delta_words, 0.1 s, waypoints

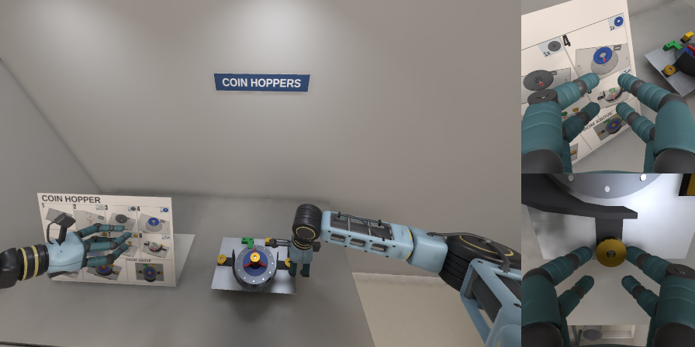R 115 596 275, -1 100 0, 6 0 100, 32, tips 19 -24 131, 19 24 131, -19 23 131, -19 -24 132. L -370 435 266, 46 57 68, 83 0 -56, 18, tips 18 17 130, 19 -17 131, -19 -17 131, -19 17 131. Base. Camera 664, 0 63 78, 100 0 0

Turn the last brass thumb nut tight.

R right 15 down 1 near 16 tipaway 0 close 1t500500499i500500500m500500500r500501499 L left 1 tipaway 0 open 1t500500500i500499500m500500500r500500500 B500500500
